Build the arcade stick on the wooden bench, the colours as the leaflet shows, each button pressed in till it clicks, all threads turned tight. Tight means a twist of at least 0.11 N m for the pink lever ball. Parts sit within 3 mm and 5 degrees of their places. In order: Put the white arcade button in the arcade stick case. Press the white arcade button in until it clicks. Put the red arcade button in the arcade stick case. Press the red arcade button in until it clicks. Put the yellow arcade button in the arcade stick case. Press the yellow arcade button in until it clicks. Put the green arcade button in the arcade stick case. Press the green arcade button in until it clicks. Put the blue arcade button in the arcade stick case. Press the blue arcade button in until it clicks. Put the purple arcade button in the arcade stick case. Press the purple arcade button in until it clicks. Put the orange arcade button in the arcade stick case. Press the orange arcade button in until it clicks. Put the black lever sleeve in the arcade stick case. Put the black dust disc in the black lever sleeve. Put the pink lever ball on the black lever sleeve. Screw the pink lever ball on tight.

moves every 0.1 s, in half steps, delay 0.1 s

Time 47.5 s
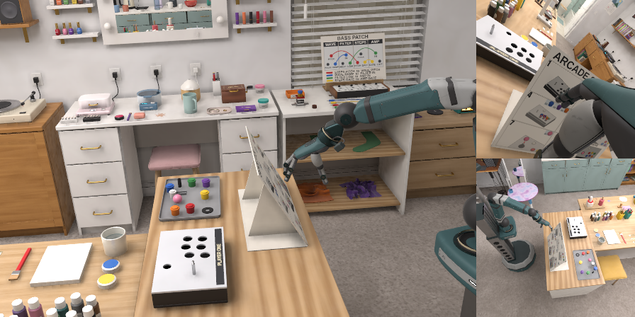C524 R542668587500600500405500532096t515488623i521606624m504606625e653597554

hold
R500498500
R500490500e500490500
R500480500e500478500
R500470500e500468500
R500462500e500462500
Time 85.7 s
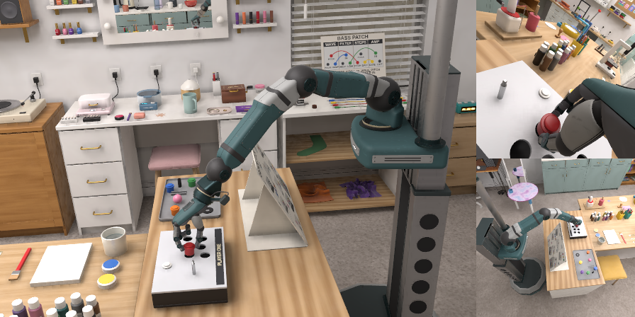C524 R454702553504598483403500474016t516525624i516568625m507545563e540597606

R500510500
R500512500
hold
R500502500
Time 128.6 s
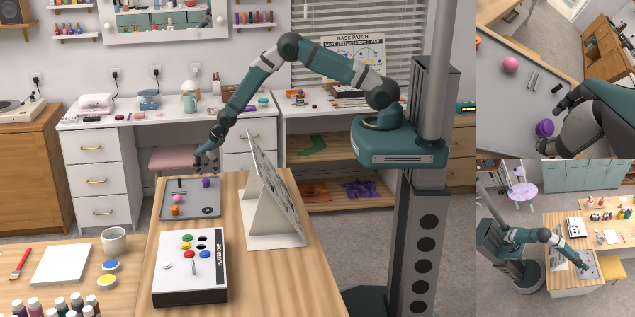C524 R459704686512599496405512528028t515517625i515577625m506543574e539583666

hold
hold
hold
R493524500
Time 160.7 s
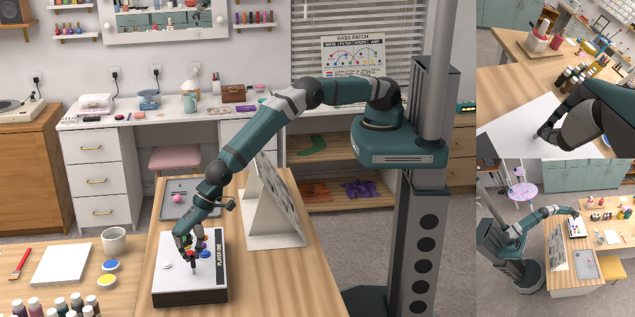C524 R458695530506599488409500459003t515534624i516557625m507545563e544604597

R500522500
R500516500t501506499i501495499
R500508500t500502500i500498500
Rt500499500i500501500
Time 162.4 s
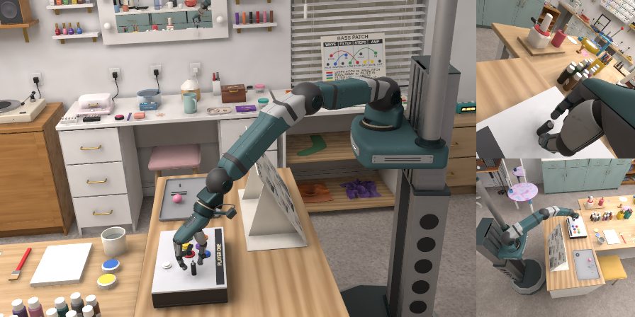C524 R458699530506599488409500459019t515523624i515571626m506543573e543607597

R504440549503504498500t500496500
R506456580507506496500
R506482599509508495500
R508506607509508495500
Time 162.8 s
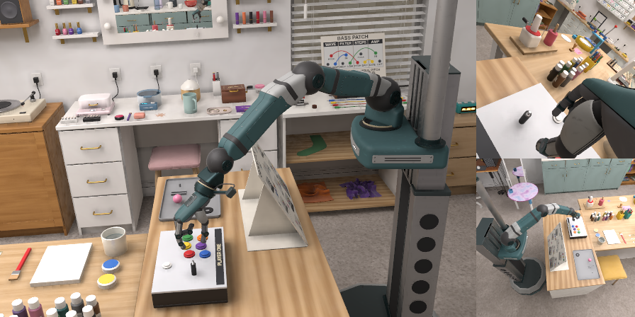C524 R458689543507599490408502462027t515517624i515576626m507543574e545593602

R509520609508508493500
R506522608508510493500
R505522609508510493500
R506522611508510493500
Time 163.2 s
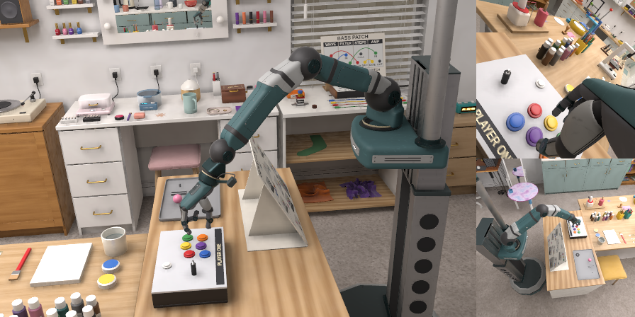C524 R460692562510599494406507467027t515517624i515576626m507543574e544584610

R506520608508510493500
R506522611506510494500
R506522611506512494500
R506522611505512492500
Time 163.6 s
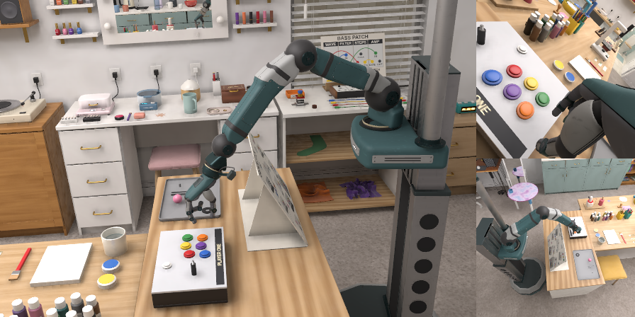C524 R462697588514599498404513476027t515517624i515576626m507543574e542581619

R506522611505512492500
R506522611505512492500
R506520611505512492500
R506520611505514492500
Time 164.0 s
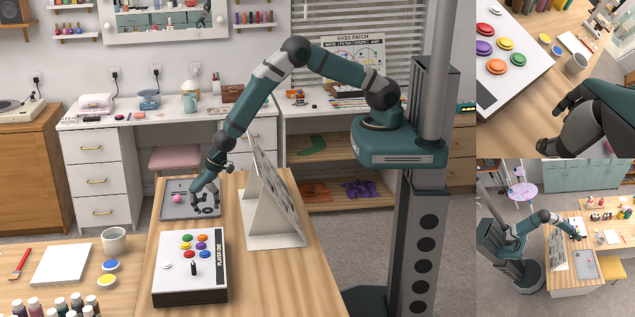C524 R464701608518598500403518485027t515517624i515576626m507543574e540580629

R506522611505514492500
R506522608505514492500
R506518592503512493500
R504512570501508495500
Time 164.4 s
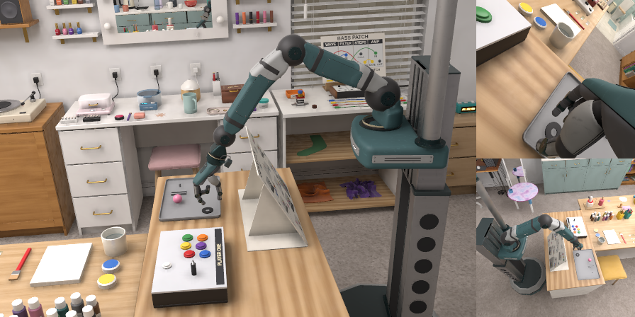C524 R465706630524597500403524495027t515517624i515576626m507543574e538581640

R501506541501504497500
hold
hold
hold
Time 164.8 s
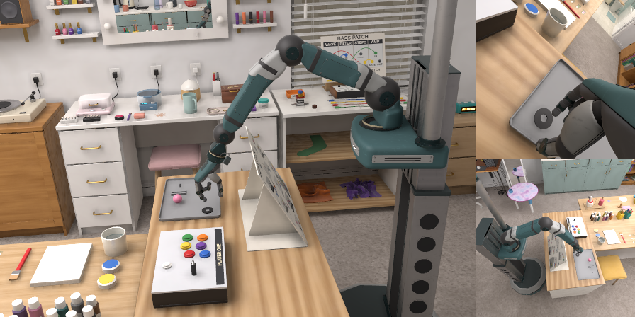C524 R466707640526597500403526499027t515517624i515576626m507543574e537582644

R503514501500500500500
R505530501
R507538500
R504538500
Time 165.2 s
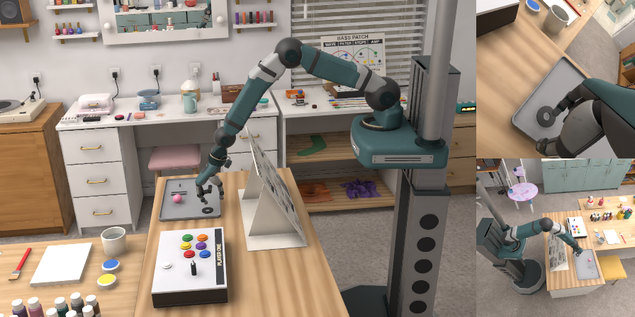C524 R466711640526597500403526499027t515517624i515576626m507543574e536584644

R504528500
R502518499
R500510500
R500506500
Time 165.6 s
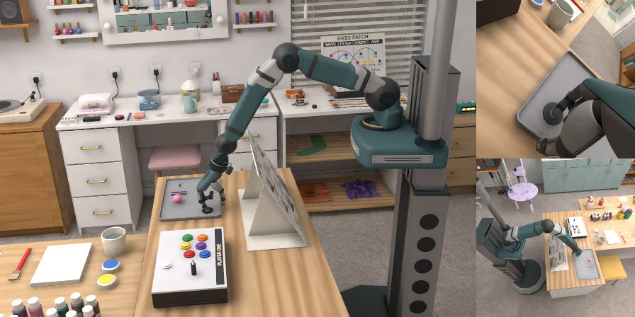C524 R467717640526597500403526499027t515517624i515576626m507543574e534588644

Ri500501500
hold
Ri500502500
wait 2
R500500500i500502500
R500496500
R489496497i500502500
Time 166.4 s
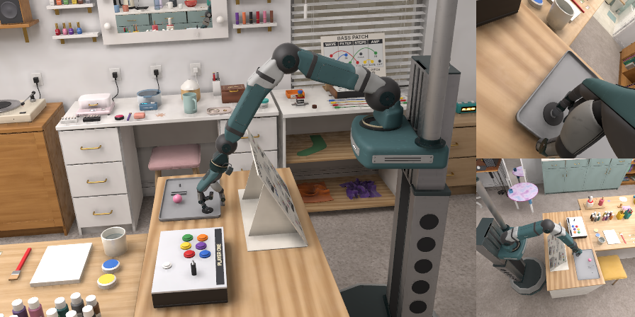C524 R467717640526597500403526499027t515517624i515576625m507543574e534588644

R477498493500498500500
R469500491i500499500
R463500489500498500500
R463500489500498500500
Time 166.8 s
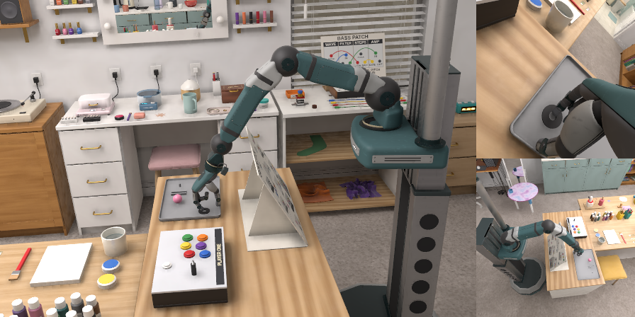C524 R463716639526597500403526498028t515517624i515576625m507543574e533590644

R465500488500498500500i500501500
R466502490
R470498492
R484490496
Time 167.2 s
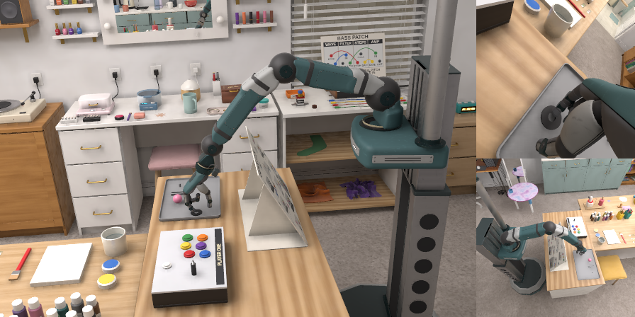C524 R455716636526596501404526497027t515517624i515575625m507543574e531595642

R492482498499498503500i500502500
R488474500500498516500i500501500
R482472501499500529500
R478470502499502533500
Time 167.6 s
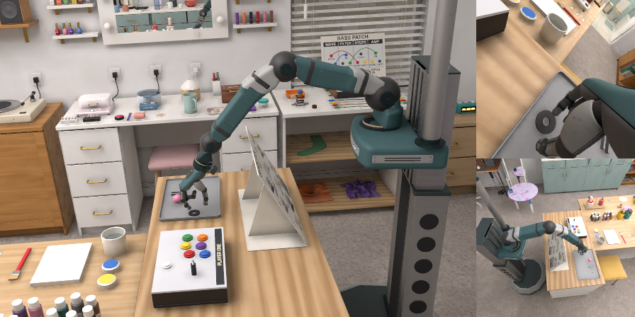C524 R451712636519598501402519496028t515517624i515577625m507543574e532594642

R478472502499500533500
R484482500499500522500
hold
hold
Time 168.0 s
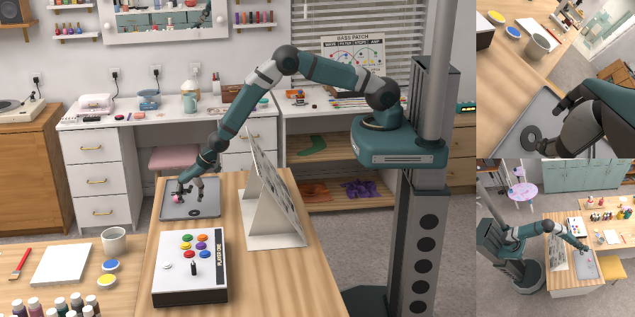C524 R447708636501600500400501497028t515517624i515577625m507543574e534589642

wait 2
Rt500497501i500504501
Rt500488502i499514502
Rt500478501i500523500
Rt501476498i501522497
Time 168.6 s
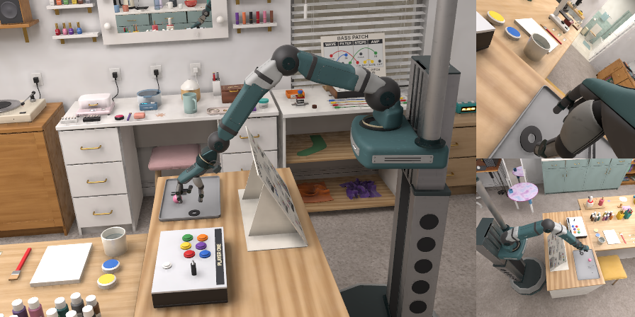C524 R447708636500600500400500497041t515510626i514587627m507543574e534589642

Rt501483497i501514497
hold
Rt500496499
hold
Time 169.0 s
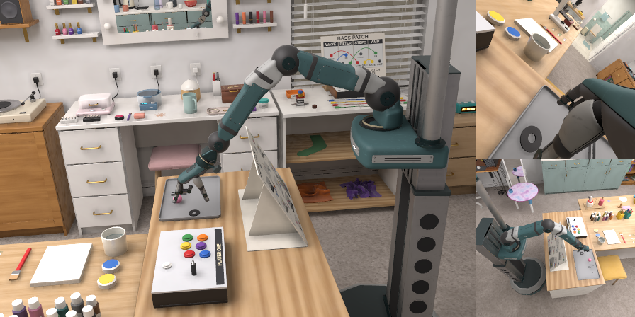C524 R447708636500600500400500497070t516489623i515604624m507543574e534589642

R503500501t500505501i500494501
R512510504t500512501i500488501
R523518507t500512501i500487501
R526522508500502500500t500511498i500492498
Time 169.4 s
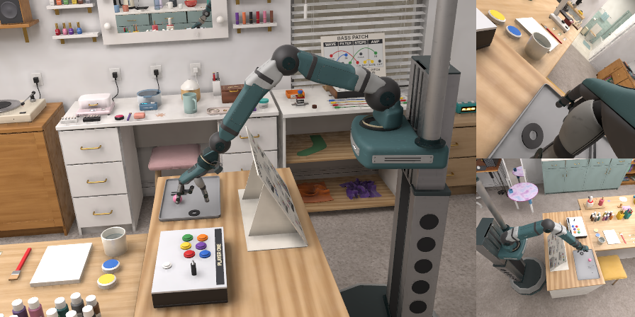C524 R448709636500600500400500497062t516494624i515598626m507543574e534589643

R522518506t500510492i500491489
R514510503t500512485i501488482
Rt501511491i500494495
Rt500505498i500497500m500500498
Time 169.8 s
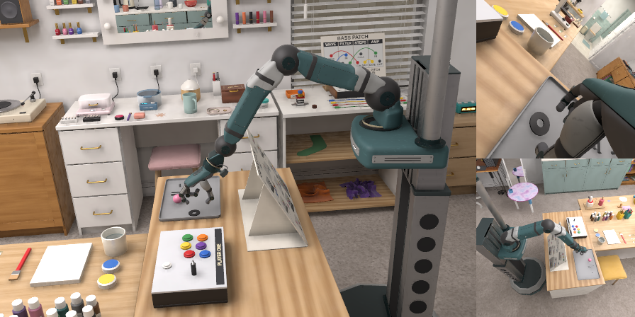C524 R452712637500600500400500498038t516510617i516582616m507543574e534589643

Rt500502494i500499495m500501500
Rt499501496i500498496
R497504499t499499496i499502497
R491516496t499499500i499501500
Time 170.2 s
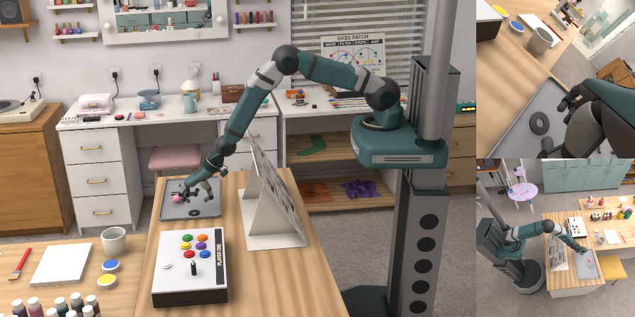C524 R452712638500600500400500498031t516516609i516578611m507544574e534589643

R485528495t500499499i500499497
R484540493500498500500t500500501i500499500
R485540495t500500498i500500497
R492532498t500501500i500499500
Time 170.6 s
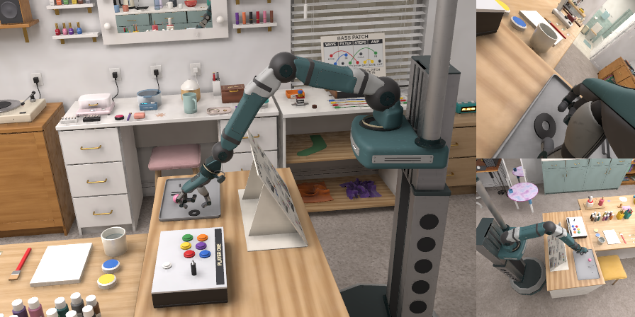C524 R449719636501600500400501497032t515515609i515579610m507544574e532595643

R497520499t500504499i500496499m500500498
R500514500t500500499i500500499m500500501
R500508500
hold
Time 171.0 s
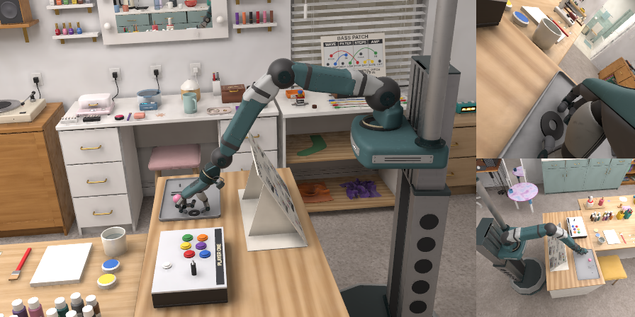C524 R448723636500600500400500497029t515517608i516577608m507544574e530600642

hold
R500504500t501499500
R500506500t501504499i501495500
Rt501505500i500499500
Rt500503499i500497499m500500498
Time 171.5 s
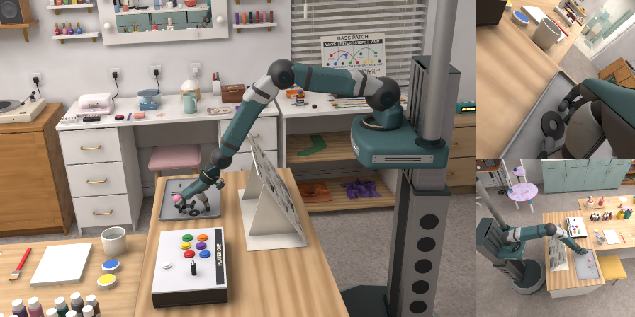C524 R448723636500600500400500497030t516516607i516577607m507544575e530600642

Rt500504499i500496499m500500497
Rt501504499m500500497
Rm500500497
Rt501502500i500498500m500500497
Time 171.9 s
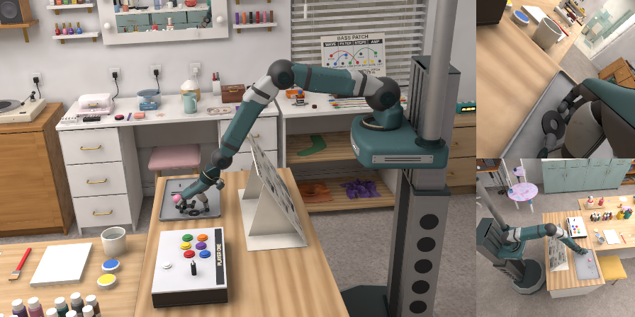C524 R448724636500600500400500497023t516520606i517573606m507544572e530601642

R503498501t500502500m500500497
R503492501i500498500m500500497
R500484500t500502500i500497500m500500497
R498478501t500503500m500500497
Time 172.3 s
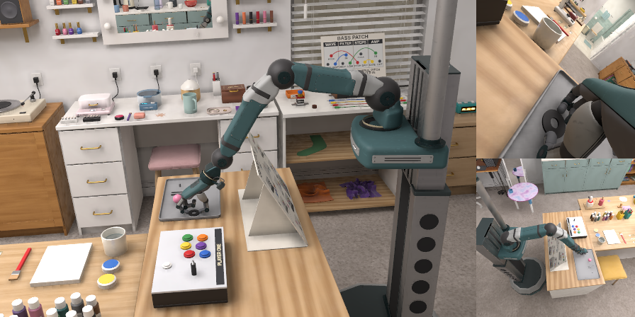C524 R449723636500600500400500497021t516522606i517572607m507544568e530600642

R498466501m500500497
R500458500i501497499
R502456499t501504499
R500462500
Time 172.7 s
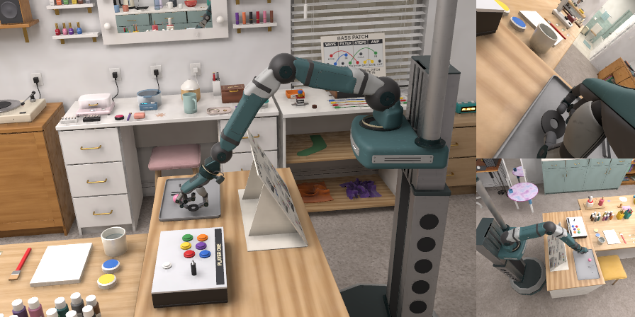C524 R449717636500600500400500497021t516522607i517572607m507544565e532595643

R500478500
hold
R500500500
hold
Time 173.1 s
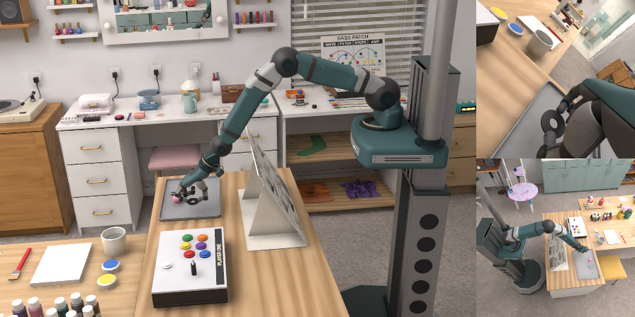C524 R449712636500600500400500497021t517522607i517572607m507544564e533591643

R500498496
R502492468500496500500
R504486437498492501500
R509482413497488499500
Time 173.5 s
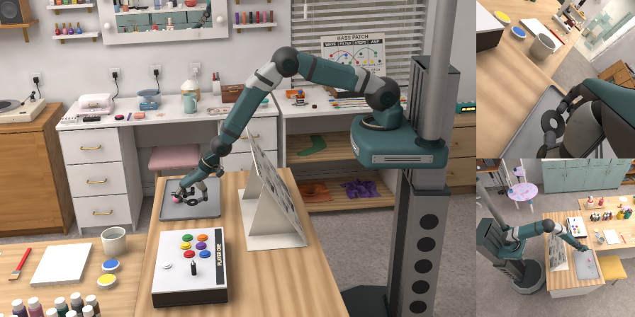C524 R449710632500600500400500495021t517522607i517572607m507544564e533590641

R511480398497486499500
R510478392497484499500
R510478392497486499500
R512478391497486499500
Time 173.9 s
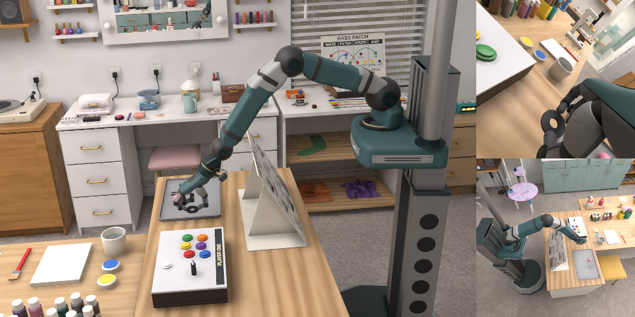C524 R451706611500600498401500485021t517522607i517572607m507544564e535588632

R511478389497486499500
R511476389497486499500
R511478389496486498500
R512478391497486499500
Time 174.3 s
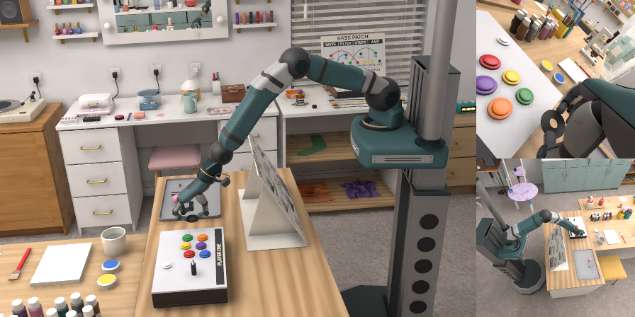C524 R453701588502600496403501474021t517522607i517572607m507544564e538587622

R512478391497486499500
R512476391496488498500
R512478391496488498500
R512478391497488499500
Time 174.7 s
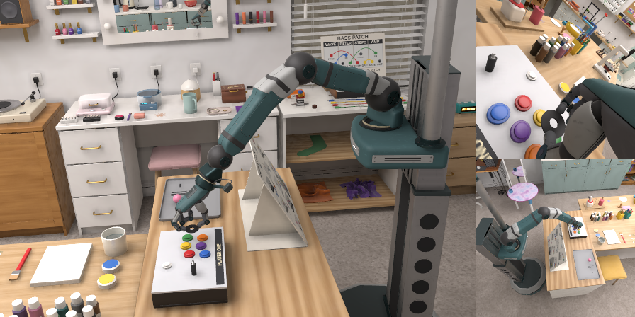C524 R455697565504600495406501465021t517522607i517572607m507544564e541589612

R512478391497488499500
R512480391497490499500
R511486393497490499500
R510506408497492499500
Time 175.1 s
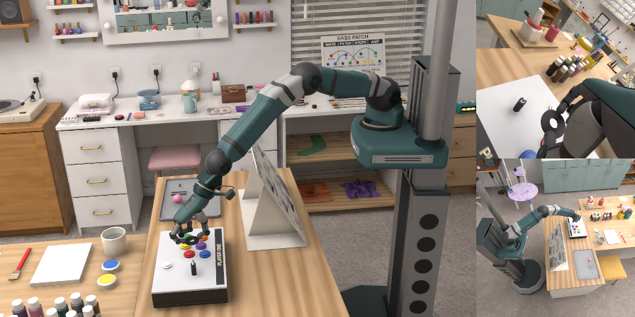C524 R457692542505600493410502457021t517522607i517572607m507544564e543594603

R509526429497494499500
R504534460
R501530486
R501520497
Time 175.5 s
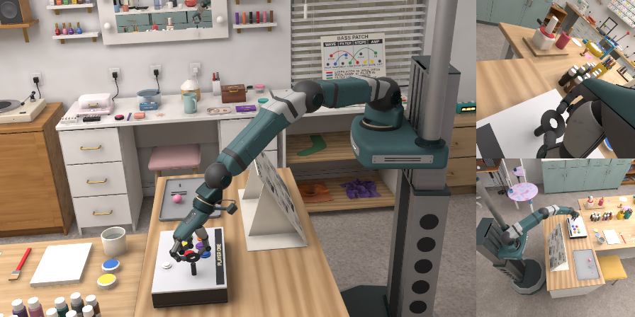C524 R458697530506600492411502454021t517522607i517572607m507544564e544605597

R500512500
hold
hold
hold
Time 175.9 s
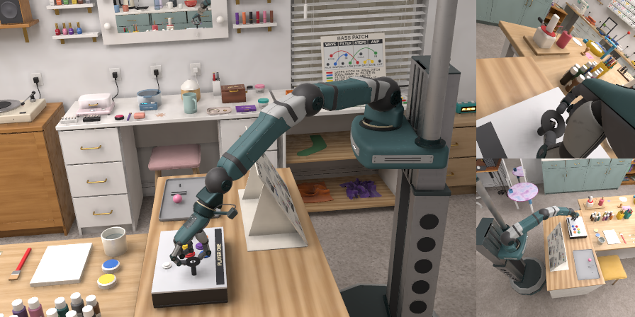C524 R458700530506600492411502454021t517522607i517572607m507544564e544608596

R503502501
R503504501
R503506501
R501508502
R500510500
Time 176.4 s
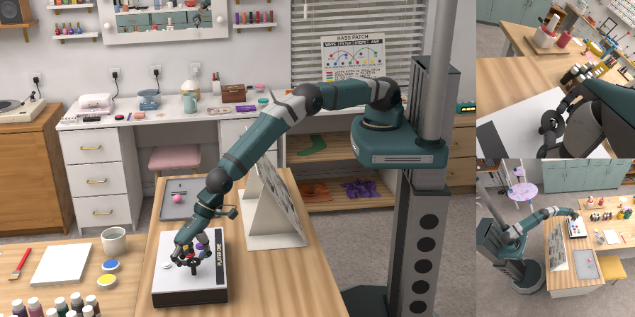C524 R459700530506599492411502454021t517522607i517572607m507544564e544608596

R500512500
hold
hold
hold
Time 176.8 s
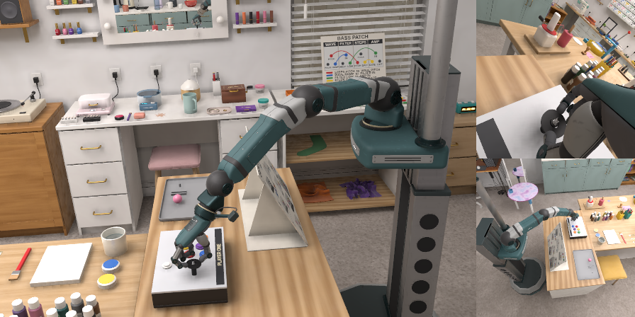C524 R459702530506599492411502454020t517523606i517571607m507544564e543610596

hold
hold
hold
R500506500493508497500
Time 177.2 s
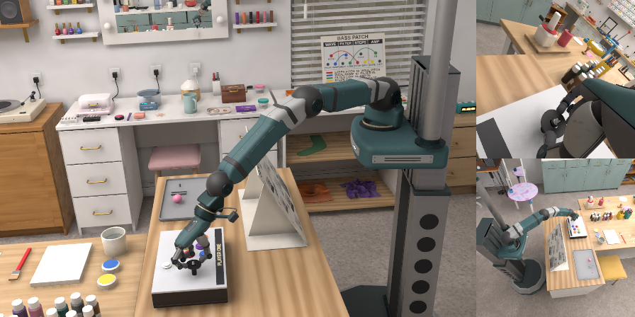C524 R459703530506599492411502454020t517523606i517571607m507544564e543610596

R499512503489518493500
R499518503486524492500
R499520503484524493500
R501520502484524493500
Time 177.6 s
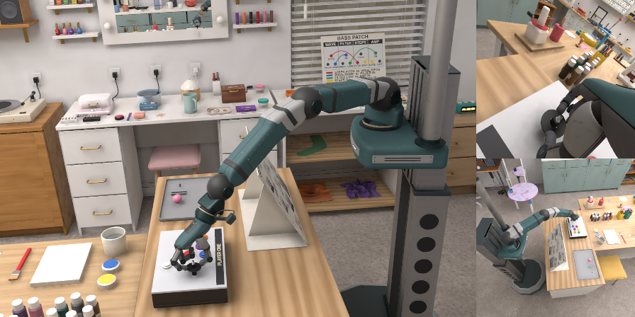C524 R459705530509598483406502466020t517523606i517571607m507544564e543611596

R501518502486522492500
R499514503491514496500
R499512503497504499500t500503499i500498500
Rt500501500i500499500
